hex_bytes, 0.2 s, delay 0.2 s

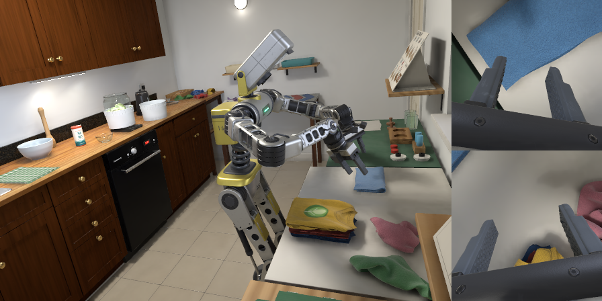R 421 536 1189, 50 86 -3, 40 -27 -87, 70. L 538 582 1485, 31 94 -12, -89 25 -38, 46. Base. Camera 1501, -4 31 95, 99 14 0

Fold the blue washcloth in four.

7A592E7E882C74892D4B18C788F8547DA75F687960800800800
